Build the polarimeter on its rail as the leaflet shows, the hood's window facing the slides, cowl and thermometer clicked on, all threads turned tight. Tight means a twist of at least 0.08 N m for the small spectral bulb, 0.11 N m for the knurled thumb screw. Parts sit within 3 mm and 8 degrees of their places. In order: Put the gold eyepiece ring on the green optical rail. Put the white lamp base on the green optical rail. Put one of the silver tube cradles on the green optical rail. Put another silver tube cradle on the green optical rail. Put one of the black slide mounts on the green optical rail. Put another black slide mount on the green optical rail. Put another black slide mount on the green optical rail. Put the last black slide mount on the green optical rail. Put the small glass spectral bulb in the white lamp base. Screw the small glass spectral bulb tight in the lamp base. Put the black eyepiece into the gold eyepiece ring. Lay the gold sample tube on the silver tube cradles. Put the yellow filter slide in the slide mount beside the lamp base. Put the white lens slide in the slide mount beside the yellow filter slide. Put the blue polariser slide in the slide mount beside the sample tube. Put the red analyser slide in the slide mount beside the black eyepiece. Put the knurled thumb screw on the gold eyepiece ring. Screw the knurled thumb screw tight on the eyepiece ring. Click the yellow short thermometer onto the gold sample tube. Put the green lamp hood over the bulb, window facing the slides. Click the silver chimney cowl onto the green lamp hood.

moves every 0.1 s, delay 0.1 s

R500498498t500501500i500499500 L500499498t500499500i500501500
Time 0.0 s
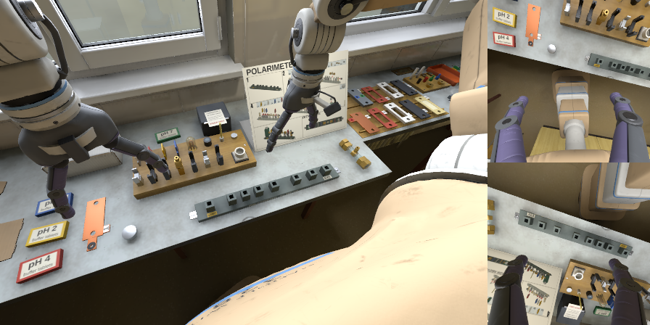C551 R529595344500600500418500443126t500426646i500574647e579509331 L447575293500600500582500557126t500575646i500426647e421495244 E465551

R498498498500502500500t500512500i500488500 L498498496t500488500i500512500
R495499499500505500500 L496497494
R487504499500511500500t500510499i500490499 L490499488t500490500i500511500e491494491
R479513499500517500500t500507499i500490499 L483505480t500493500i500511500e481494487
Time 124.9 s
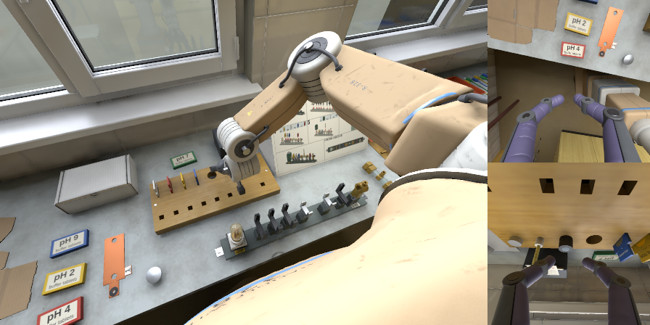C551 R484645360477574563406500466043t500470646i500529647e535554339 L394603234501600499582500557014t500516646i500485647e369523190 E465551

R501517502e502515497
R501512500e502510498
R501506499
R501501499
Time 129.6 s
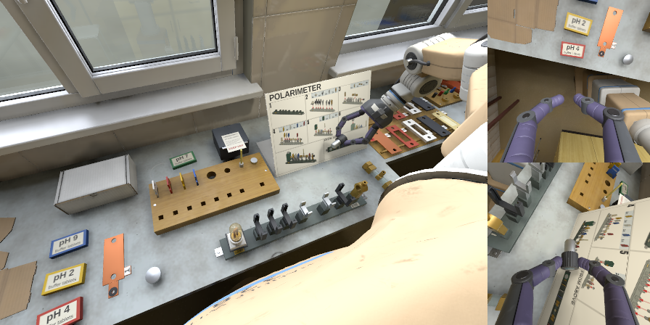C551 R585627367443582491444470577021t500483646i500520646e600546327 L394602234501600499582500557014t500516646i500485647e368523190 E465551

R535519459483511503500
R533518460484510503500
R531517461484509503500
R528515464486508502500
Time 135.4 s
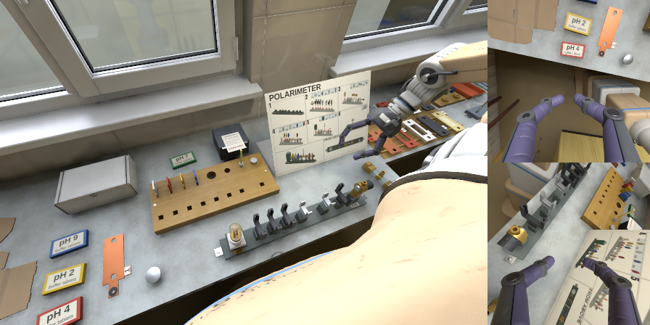C551 R578624362445583486426460555045t500469646i500530646e605531322 L394602234501600499582500557014t500516646i500485647e368523190 E465551

R448499512519480498500
R447499503518480497500
R447499496517480496500
R446499490517480496500
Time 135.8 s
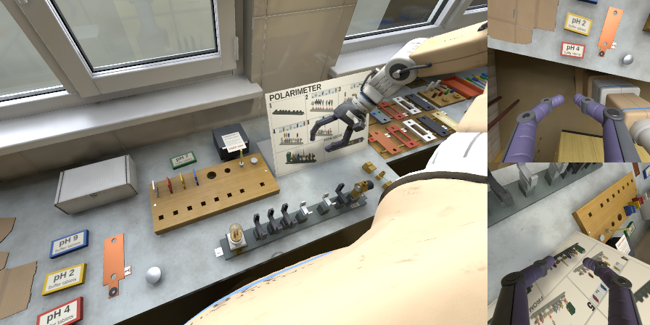C551 R553625366453588493412455514045t500469646i500530646e599526326 L394602234501600499582500557014t500516646i500485647e369523190 E465551

R448500488516480496500
R452503489515480496500
R465511491512482496500
R477516493511484496500
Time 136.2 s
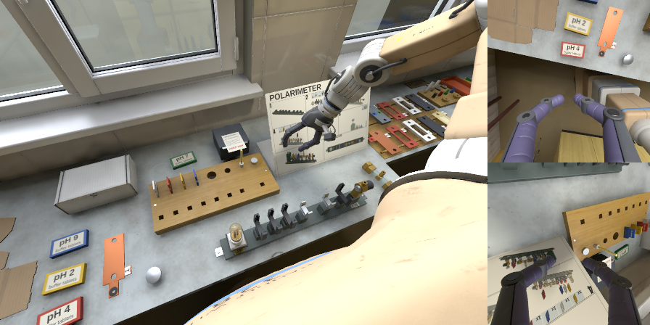C551 R534628363460592500410461480045t500469646i500530646e588522332 L394603234501600499582500557014t500516646i500485647e369523190 E465551

R489515496508488497500
R497510498504494499500
R500504499502498500500
hold
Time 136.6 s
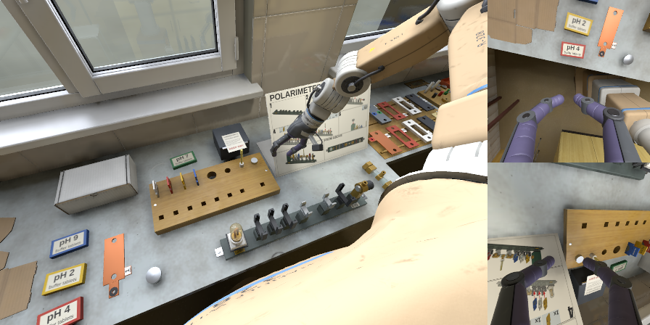C551 R531633362463593502412465467045t500469646i500530646e583524335 L394603234501600499582500557014t500516646i500485647e369523190 E465551

hold
R501498499500500500500
hold
B500499498
B499495491
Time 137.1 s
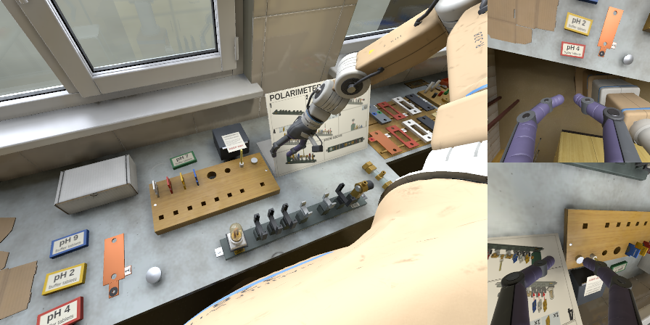C551 R531633362463593502412465466045t500469646i500530646e583524335 L394603234501600499582500557014t500516646i500485647e369523189 E465551

B498489478
B497483463
B496477451
R502500500 B494471440
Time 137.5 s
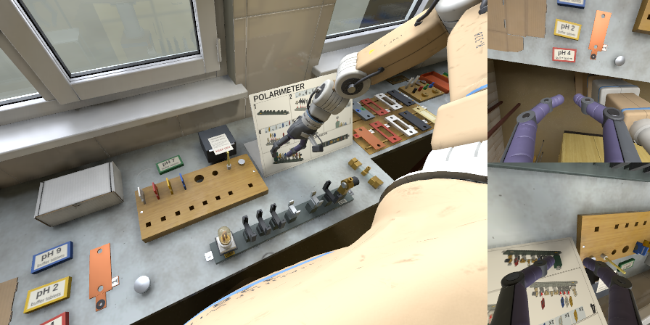C551 R531633362463593502412466467045t500469646i500530646e581524336 L394603234501600499582500557014t500516646i500485647e369523187 E465551

B493467431
B492465425
B492464424
B492463423
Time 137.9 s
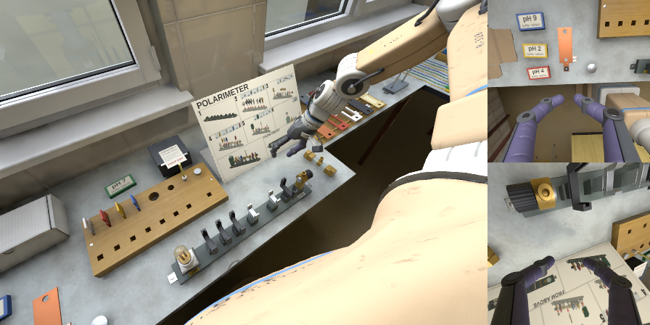C551 R531633361462593502412465467045t500469646i500530646e584524335 L394603234501600499582500557014t500516646i500485647e369523189 E465551

B493465427
B493468433
B494472441
B495477451
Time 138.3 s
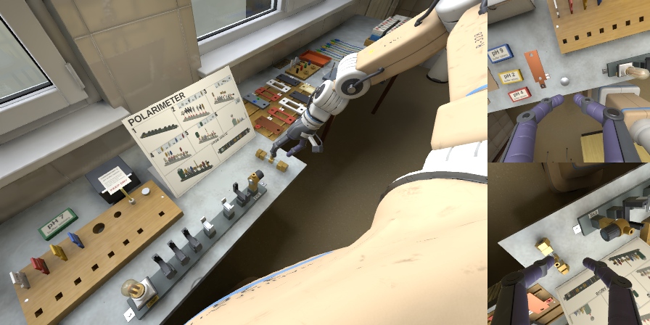C551 R531634361462593502412465467045t500469646i500530646e580524335 L394602234501600499582500557014t500516646i500485647e368523186 E465551

B497484465
B498490479
hold
hold
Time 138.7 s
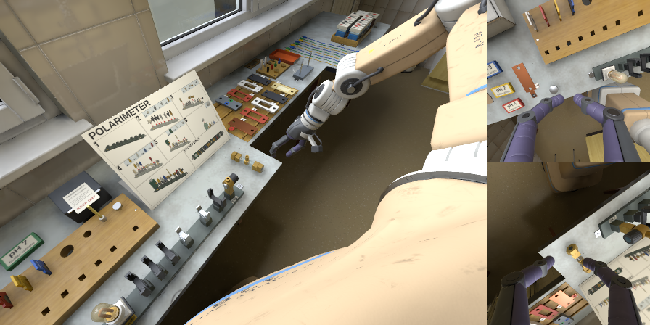C551 R530633361462593502412465466045t500469646i500530646e583524335 L393603234501600499582500557014t500516646i500485647e368523189 E465551

hold
hold
hold
E505501
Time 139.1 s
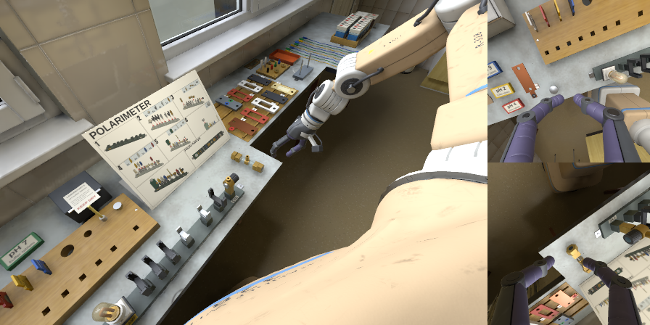C551 R531634362463593502412465467045t500469646i500530646e583524335 L394603234501600499582500557014t500516646i500485647e369523190 E465551

R500498499 E526503
E558506
E591510
E614513
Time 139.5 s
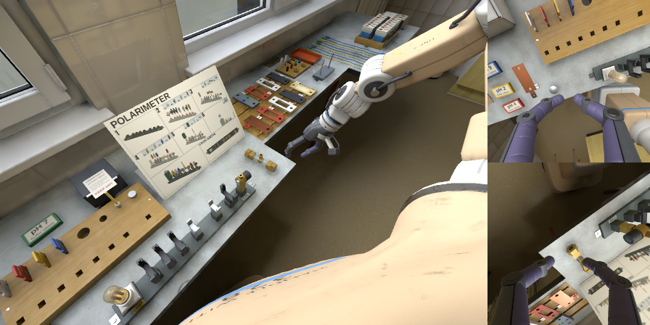C552 R555633354464593509408465483045t500469646i500530646e602523318 L397602254501600499591500541014t500516646i500485647e364522215 E475552

E619514
E605512
E574508
hold
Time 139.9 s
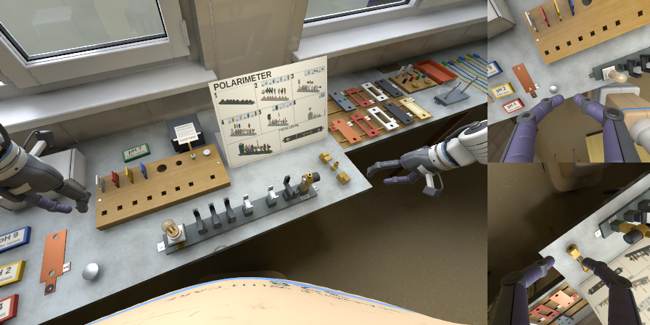C556 R606632314472593525410465528045t500469646i500530646e631522261 L420601298500600499600500494014t500516646i500485647e373521279 E503555

hold
hold
hold
hold
hold
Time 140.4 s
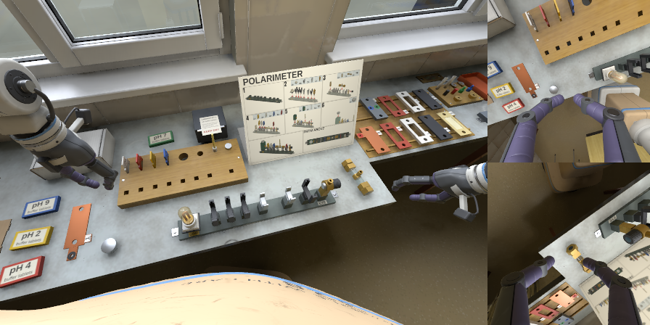C556 R609632310473593526411465531045t500469646i500530646e632522256 L422601301500600499600500491014t500516646i500485647e374521283 E505556

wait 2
R502497499501504501500
R506495500502509502500e503501494
R511493501503514504500e505500489
R515491502504519507500e508502482
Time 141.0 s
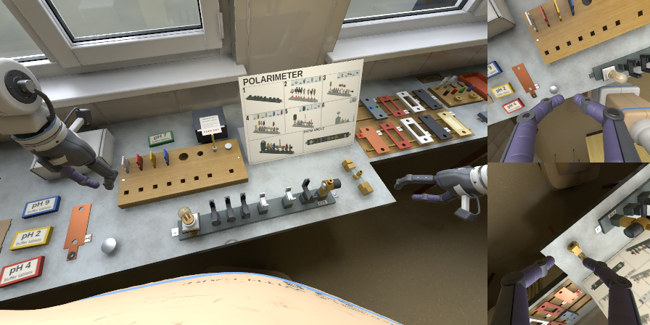C556 R612630311473591531417462540045t500469646i500530646e634522253 L422601301500600499600500491014t500516646i500485647e374521283 E505556

R518490501505524509500e510504476
R520490500505526509500e510506473
R522490499505526509500e510508470
R523493497505523508500e509511470 L499499499
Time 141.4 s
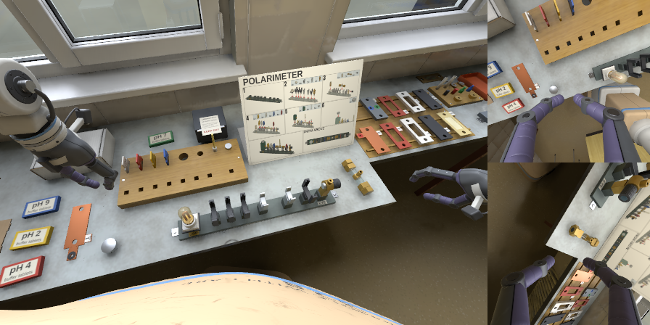C556 R621626312476584548445447565045t500469646i500530646e638524241 L422601301500600499600500491014t500516646i500485647e374521283 E505556

R524496495505520506500
R523501491504515503500e506517472
R520506490502510499500e505520474
R515510489501506497500e503524479 Le501500501
